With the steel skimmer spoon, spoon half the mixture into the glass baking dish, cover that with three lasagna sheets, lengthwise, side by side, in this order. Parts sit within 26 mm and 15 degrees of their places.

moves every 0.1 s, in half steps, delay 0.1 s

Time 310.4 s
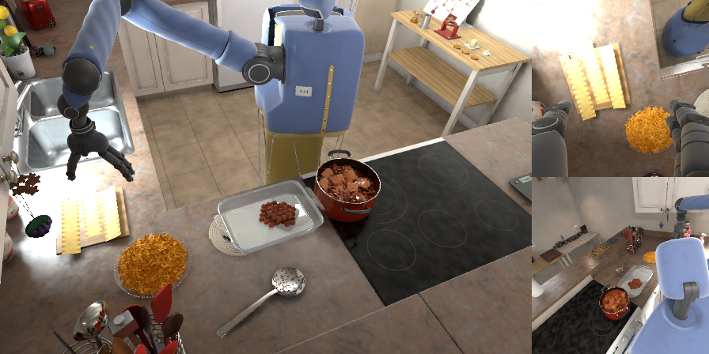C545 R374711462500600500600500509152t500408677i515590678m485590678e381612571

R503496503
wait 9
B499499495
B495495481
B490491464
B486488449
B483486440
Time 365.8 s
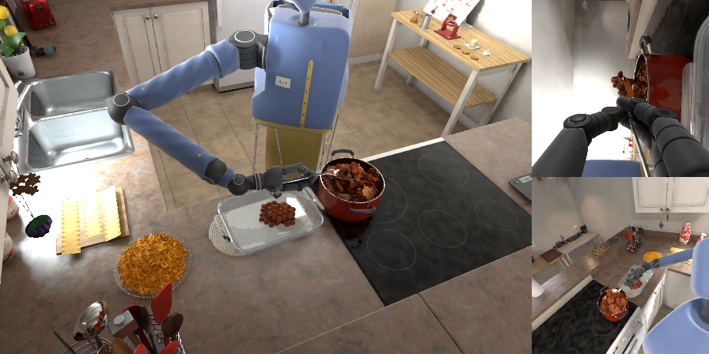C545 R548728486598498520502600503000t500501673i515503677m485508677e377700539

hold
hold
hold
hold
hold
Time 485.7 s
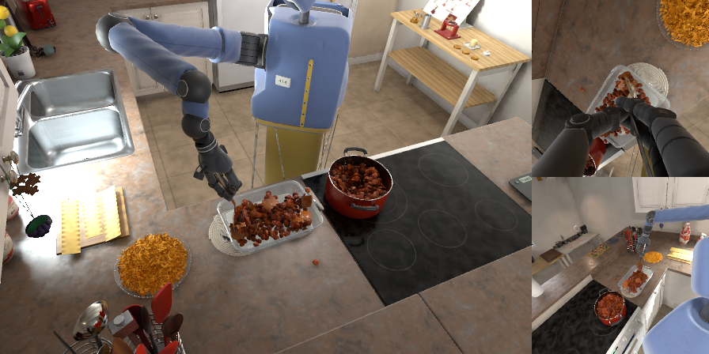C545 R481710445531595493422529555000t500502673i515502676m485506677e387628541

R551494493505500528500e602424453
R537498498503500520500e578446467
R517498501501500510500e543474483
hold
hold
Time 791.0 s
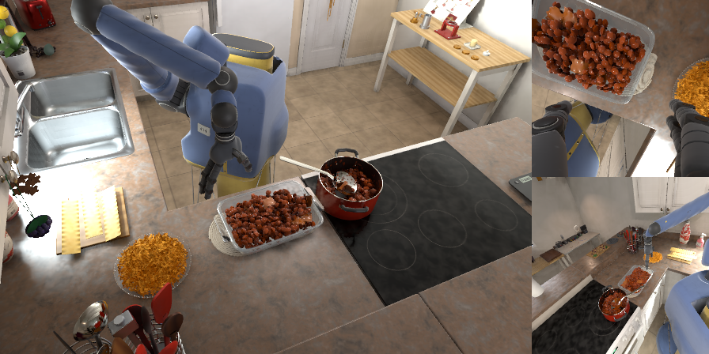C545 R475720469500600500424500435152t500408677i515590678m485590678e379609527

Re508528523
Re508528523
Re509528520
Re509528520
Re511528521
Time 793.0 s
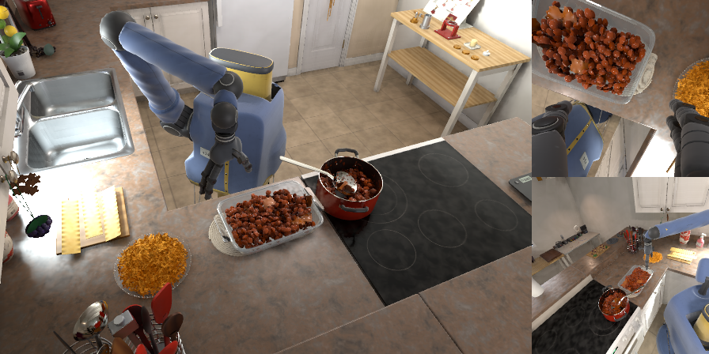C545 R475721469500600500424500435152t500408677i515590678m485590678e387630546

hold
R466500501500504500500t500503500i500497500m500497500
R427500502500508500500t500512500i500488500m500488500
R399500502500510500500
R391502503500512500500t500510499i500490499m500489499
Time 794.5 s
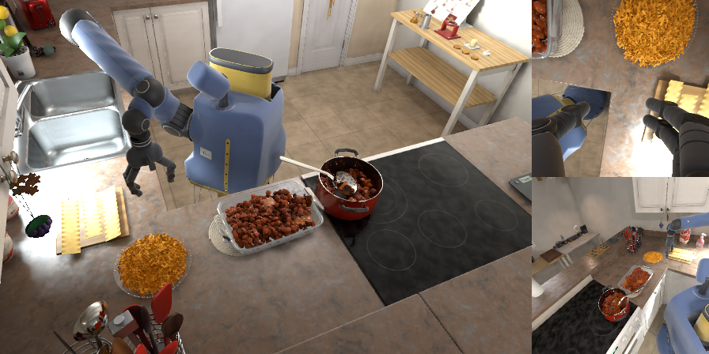C545 R408730470501600500411501454087t500439677i515549678m485548678e346637565

R403550501499508503500t500509500i500496500m500496500
R406550502499508503500t500511500e448528515
R404552503501508502500t500502500i500496500e449528517
R406550504501508502500t500510499i500491499m500490499
R423542503499508503500t500501500i500499500m500499500
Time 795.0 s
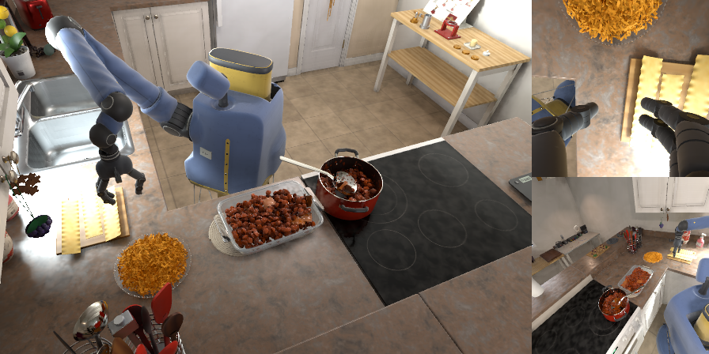C545 R381744471501600500408501461067t500453677i515542678m485543678e329645570

R441532501499506503500t500509499i500496499m500495499
R471514501t500501500i500504500m500504500
R492502501
Rt500498501i500504501m500504501
hold
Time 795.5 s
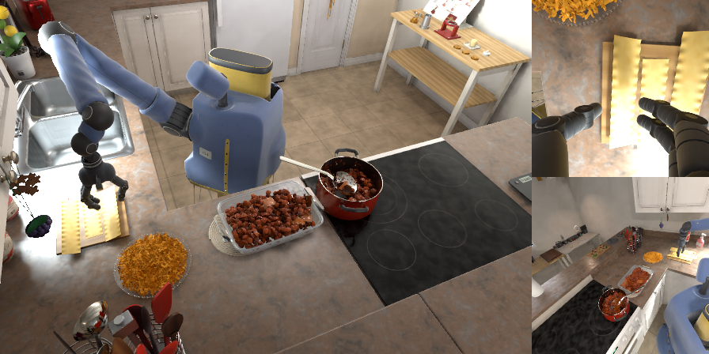C545 R367752471501600500406501465059t500458676i515540677m485540677e322650572

R503498501t500499500
hold
R504512501
R506536500
R506550500e483520482
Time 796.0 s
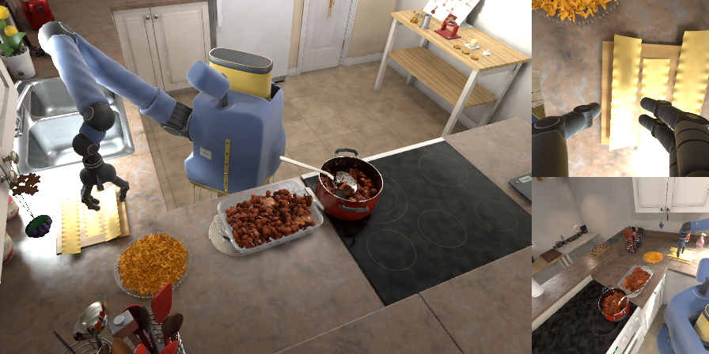C545 R367754471500600500406500465063t500457677i515542678m485542678e322651571

R504546501
R507530502
R507520502e478522486
R510514503e474526486
R510508505e477526487
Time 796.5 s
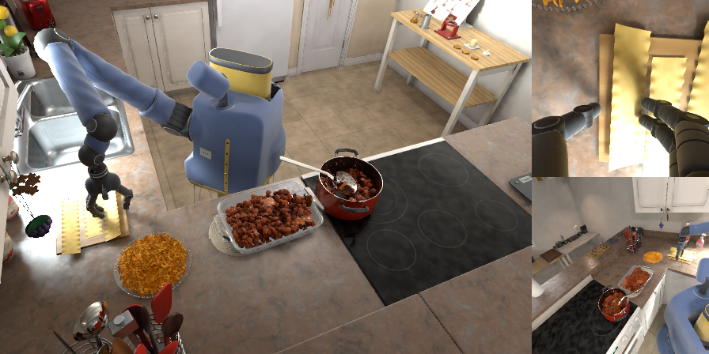C545 R368764471500600500406500465063t500457677i515542678m485542678e318655567

R513504506e484520491
R515504506e491512492
R515502506i500498500m500498500e494508496
Ri500497500m500497500
R505500503
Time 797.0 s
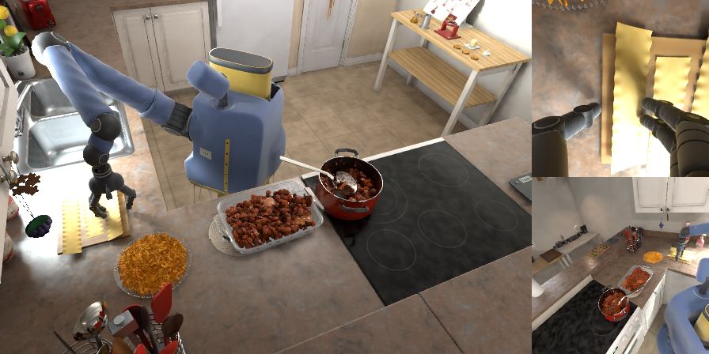C545 R371764472499600500406499465065t500457677i515544678m485544678e316658565

R503494501m500496500
R500490500i500496500
R500484500
R497482499i500500499m500501500
R493484498i500501500m500501500
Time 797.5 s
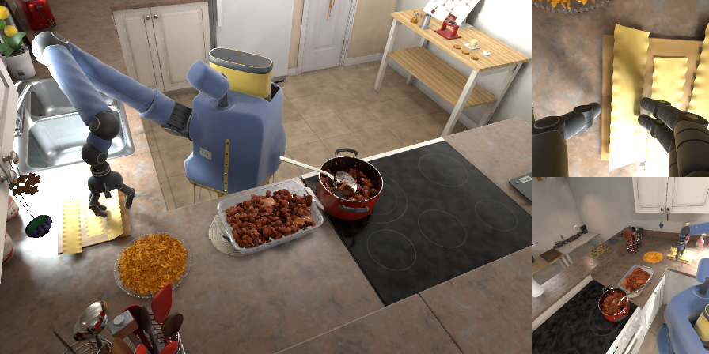C545 R370762471500600500406500465062t500457677i515541678m485541678e316657566

R493488498
hold
hold
hold
R504510501
R505520503
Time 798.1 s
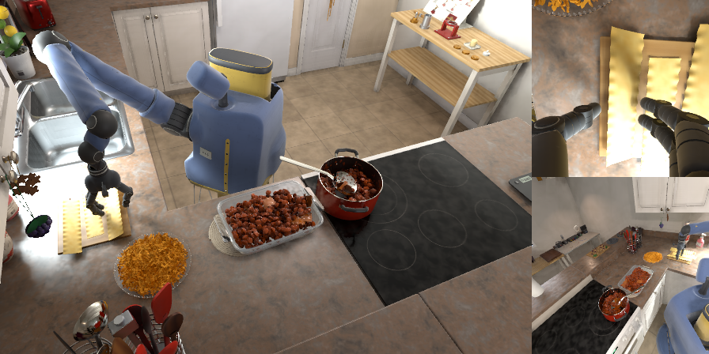C545 R369760471500600500406500465063t500457677i515542678m485541678e316657567

R505522503
R505516503
R508510504
R510508503
R510506505
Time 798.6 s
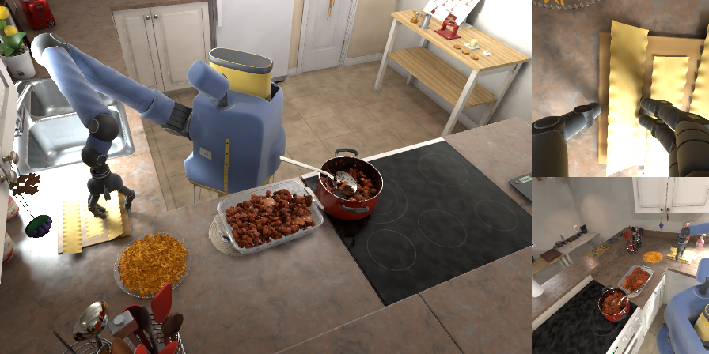C545 R370764471499600500406499465064t500457677i515543678m485543678e315658565

R512506504
hold
Ri500495500m500496500
R505500503
R503496501i500494500m500495500
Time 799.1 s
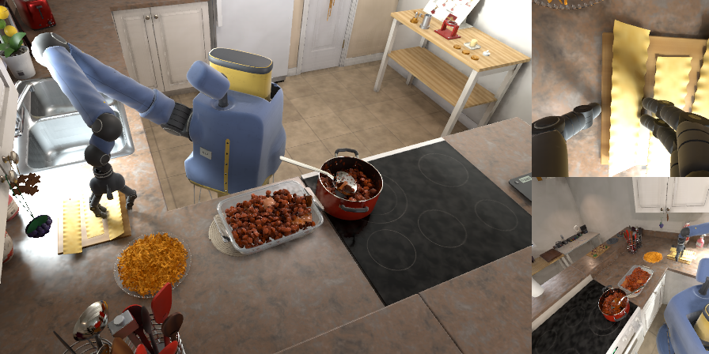C545 R371765472498600499406498465066t500457677i515545678m485545678e316658565

R503490501i500495500
R500484500m500498500
R497482499i500501500m500501500
R493486498
Ri500502500
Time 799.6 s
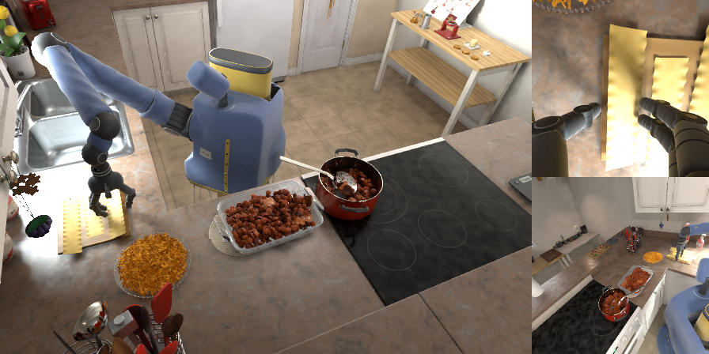C545 R371762471500600500406500465061t500457677i515540678m485541678e315658566

R500496500
Re503496501
hold
hold
R503506501
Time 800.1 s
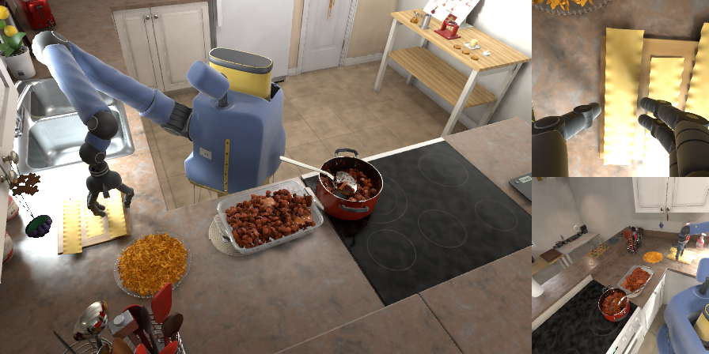C545 R370761471500600500406500465063t500457677i515541678m485542678e316657566

R503512501
R503516501
R503512501
R503506501
hold
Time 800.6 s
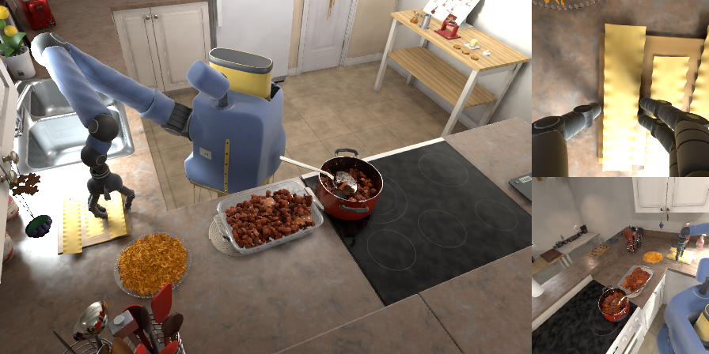C545 R370764471500600500406500465062t500457677i515541678m485542678e315658565

R500504500i500501500
hold
Rt500504500i500497500m500497500
Rt500511500i500490501m500490501
Rt500503499i500498500m500498500
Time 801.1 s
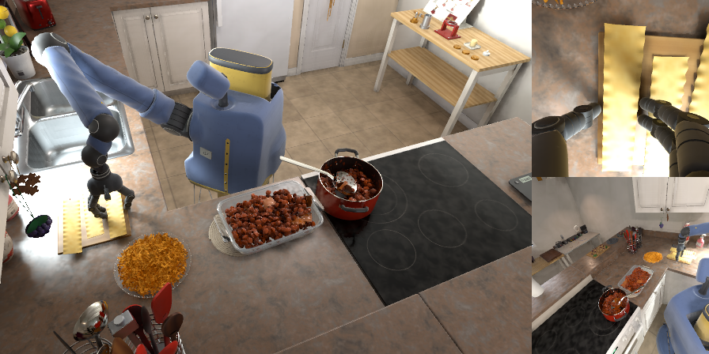C545 R369765471499600500406499465061t500457677i515541677m485541678e315658565

Rt500505499i500495500m500494500
Rt500507498i500493499m500493499
hold
Ri500493499m500493499
Rt500508499m500493499
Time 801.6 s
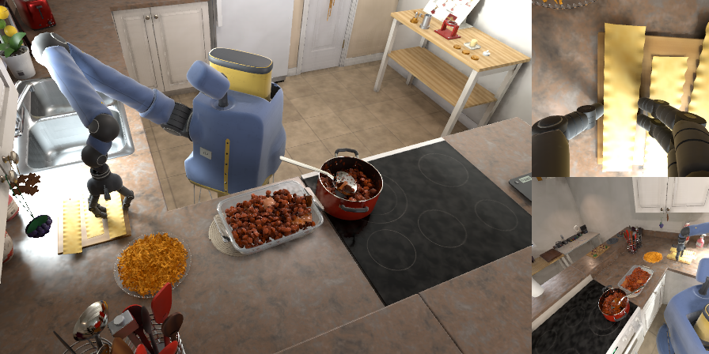C545 R369764471499600500406499465052t500462676i515537678m485537678e315658565

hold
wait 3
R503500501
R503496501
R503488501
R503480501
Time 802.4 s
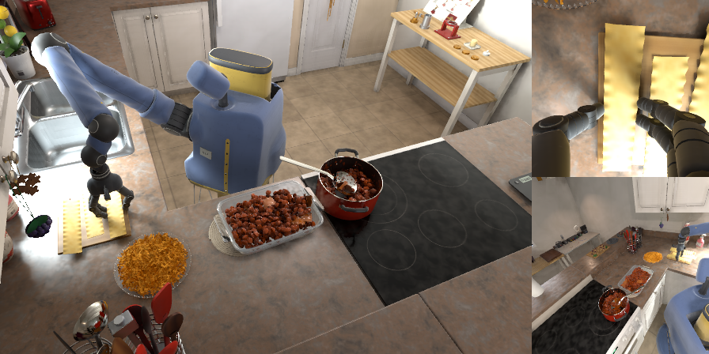C545 R369764471500600500406500465050t500463676i515536677m485536678e315658565

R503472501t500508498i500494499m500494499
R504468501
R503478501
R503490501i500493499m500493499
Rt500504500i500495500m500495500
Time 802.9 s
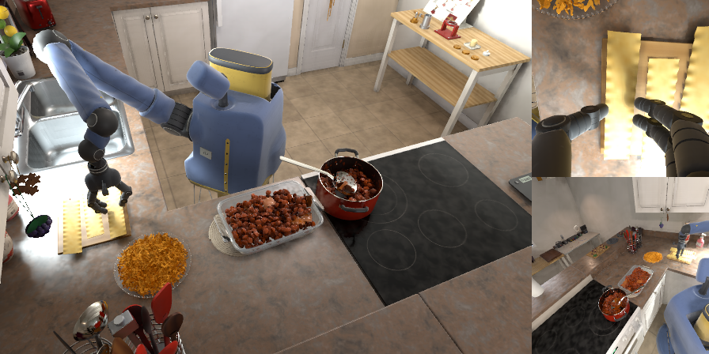C545 R369759471500600500406500465037t500471675i515530677m485530677e316656567

Rt500496502i500503501m500502501
Rt500500501i500501501m500500501
Rt500497501i500502501m500502501
R503500501t500491501i500507501m500508501
R503506501t500487501i500511501m500512501
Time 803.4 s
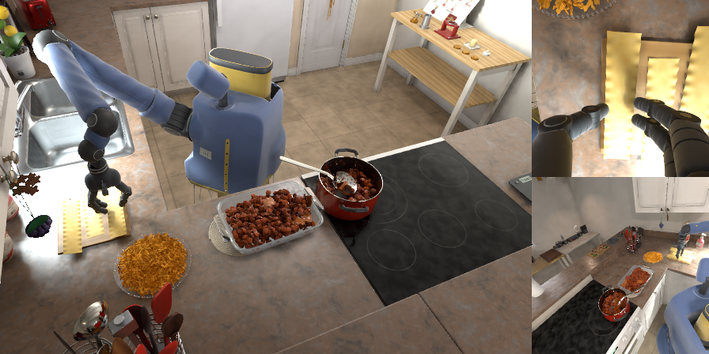C545 R369759471500600500406500465041t500468676i515532678m485532678e316656567

R503508501
R503504501t500494500i500506500m500506500
hold
hold
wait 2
R503512501499500503500
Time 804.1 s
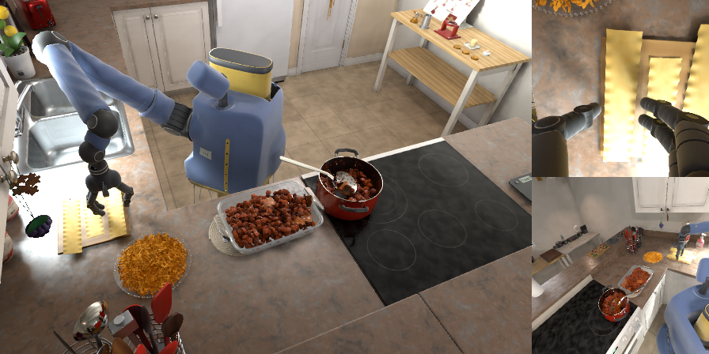C545 R369760471500600500406500465063t500457677i515542678m485542678e316657567

R503526501497500505500
R503526501
R503516501499500503500
R503508503
Ri500501500
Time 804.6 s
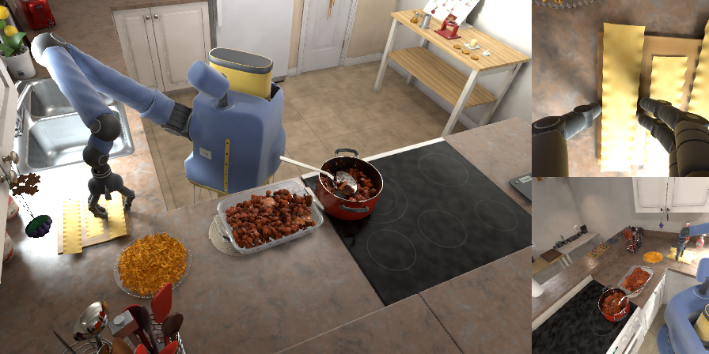C545 R369765471497600499406497465062t500457677i515541678m485542678e315658565

R503506501
hold
Rt500504500i500496500m500496500
Rt500511500i500489500m500488500
Rt500503500i500498500m500498500
Rt500507499i500495500m500495500
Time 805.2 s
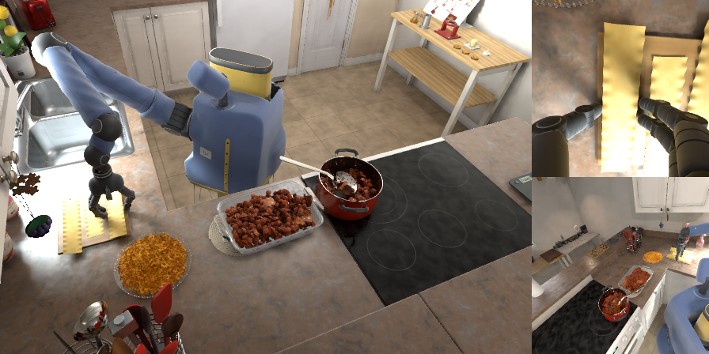C545 R370765471497600499406497465054t500461677i515538678m485538678e316658565

Rt500508498i500495499m500495499
hold
Rt500508498i500493499m500493499
hold
hold
R503504501
R503502501
hold
hold
R503500501
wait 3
R503496501
R503494501
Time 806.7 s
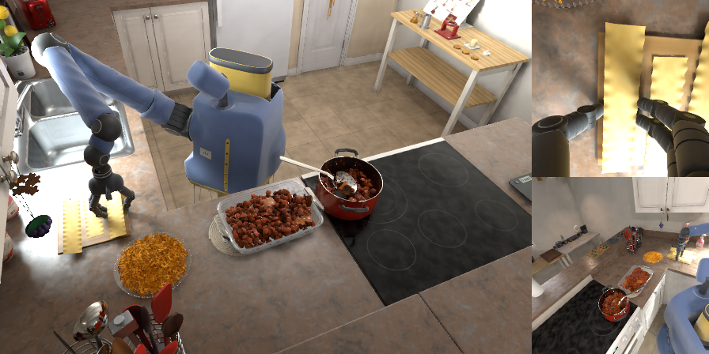C545 R370765471497600499406497465050t500463676i515536677m485536677e315658565

R503492501
R503488501
R503486501
R503482501
R503480501
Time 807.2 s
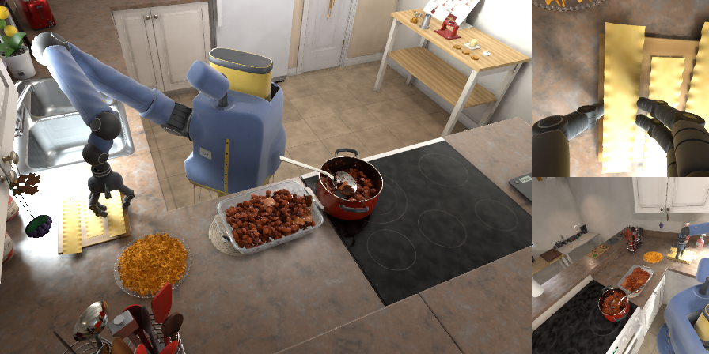C545 R369763471498600499406497465050t500463676i515535677m485536677e316658565

R503478501
R503478501e507490508
hold
hold
R503498501
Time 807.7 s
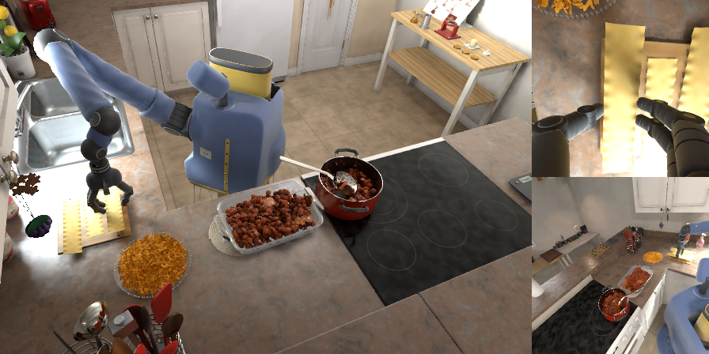C545 R370758471498600499406497465050t500463676i515535677m485536677e318655567

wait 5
R504496501
hold
hold
hold
R526474502500506500500
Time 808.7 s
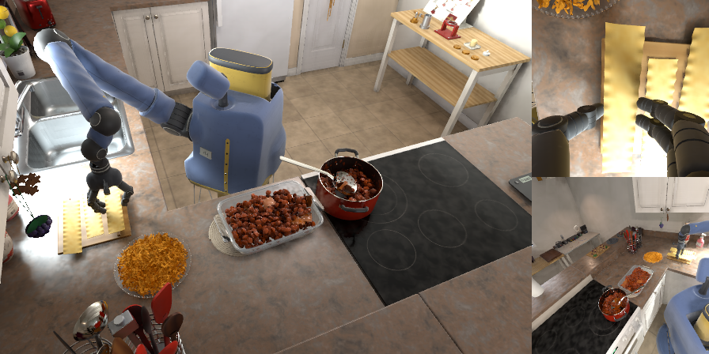C545 R370758471498600499406497465050t500463676i515535677m485536677e318655567

R552450504500512500500
R573436505500518500500
R587440507500522500500
R597458507500526500500e547474476
R604478507502530499500e545480466
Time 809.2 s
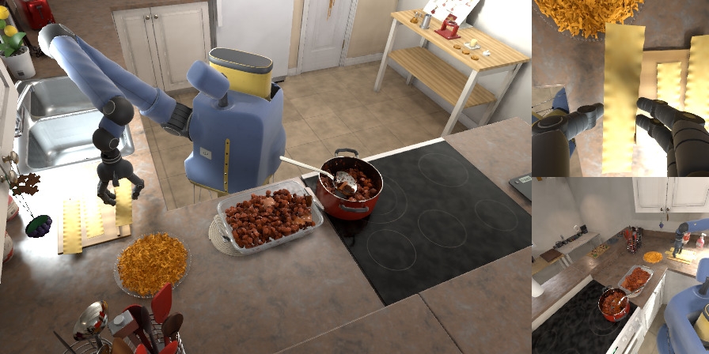C545 R384747472497600499403497477050t500463676i515535677m485536677e325649565

R606490506502532499500e538488457
R608496506499534498500e535494452
R609500505499534498500e536496450
R608500508499534498500e540498449
R608498508499536498500e541500448
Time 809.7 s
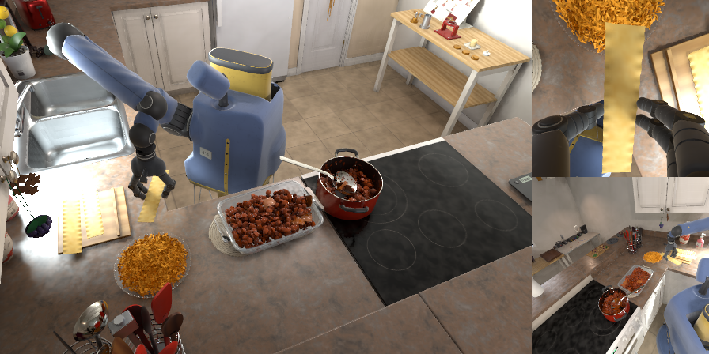C545 R411744473497600500400497507050t500463676i515535677m485536677e339644554

R608498508501536497500e543500447
R610498507501536497500
R610500507499536498500
R608500508499536498500
R608498506499536498500
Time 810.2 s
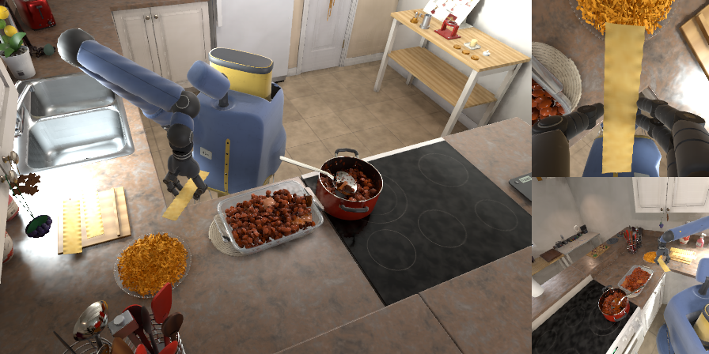C545 R440744475497600501408497540050t500463676i515535677m485536677e353643540

R608500506501536497500e561504450
R610500507501536497500
R610498507499536498500
R608498508499534498500
R608500508499534498500
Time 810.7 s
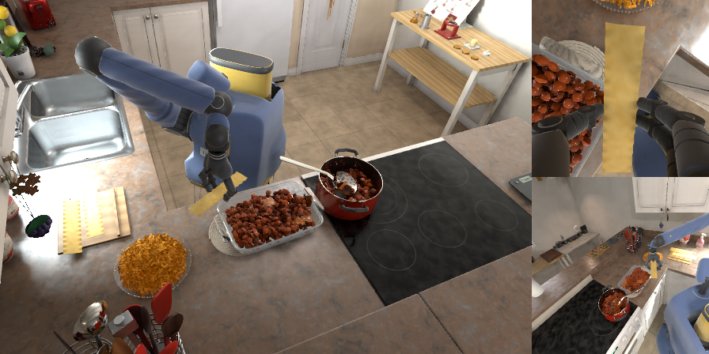C545 R469744477498600502427497568050t500463676i515535677m485536677e372644527

R608500508500534500500
R610500507500534500500
R606500508499532498500e578512469
R591512507499528498500e566516469
R570526506499520498500e552510480
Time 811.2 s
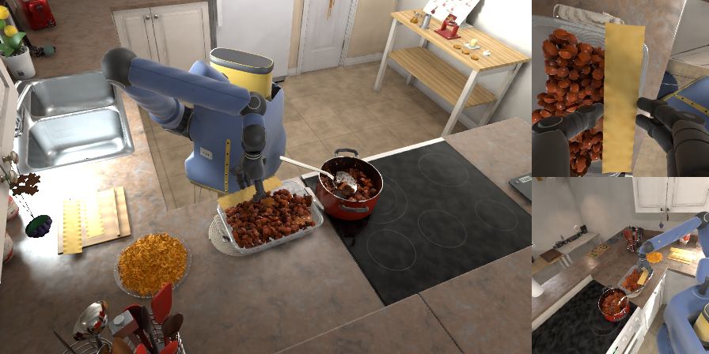C545 R500744478498600503454497589050t500463676i515535677m485536677e399647515

R537538502499510498500e527504493
R511544502499504498500e505508490
R499538503
R498524501
R501512502
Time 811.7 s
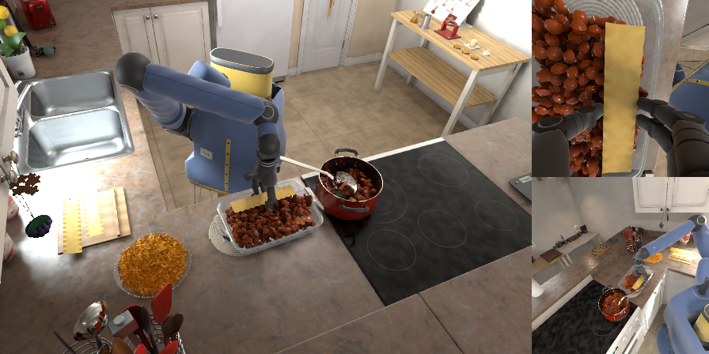C545 R507754479499600503461497592050t500463676i515536677m485536677e403648513

hold
hold
hold
hold
Rt500507499
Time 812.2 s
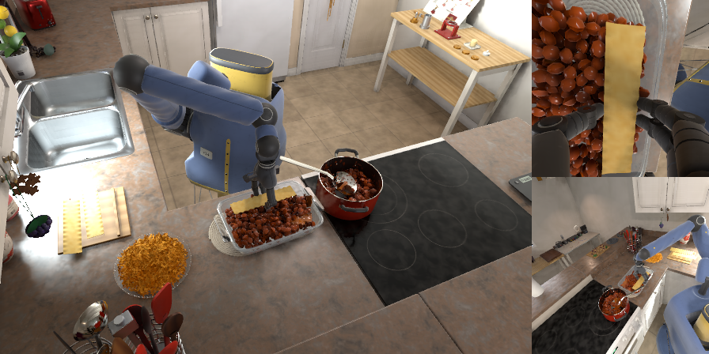C545 R507755479499600502461497592050t500464676i515536677m485536677e402649512

Rt500504500i500497500m500497500
Rt500498500i500503500m500502500
Rt500493501i500506501m500506501
Rt500493501i500506501m500506501
Rt500493501i500506500
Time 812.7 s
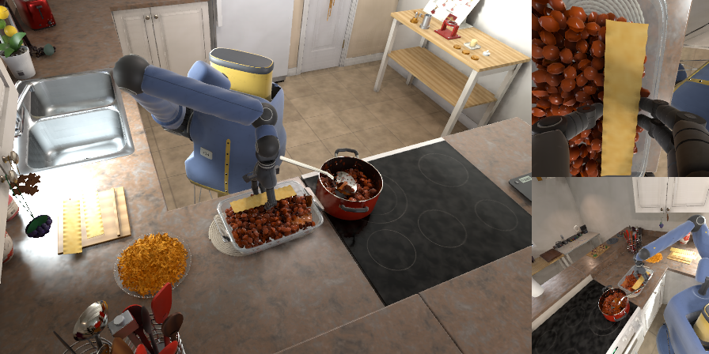C545 R507755479499600502461497592053t500462676i515538678m485538678e402649512

Rt500495501i500506500m500504500
Rt500495500m500504500
Ri500506501m500504500
Rt500497500m500504500
Ri500506501m500505500
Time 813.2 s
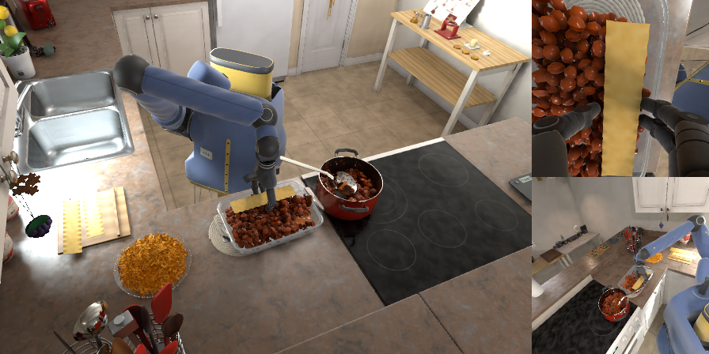C545 R507755479499600502461497592063t500455676i515540678m485540678e402649512

R499500503t500499501
R499496503i500506501
R499484503t500500501i500506501
R499472503m500504501
R501460502t500501500i500502500m500500501
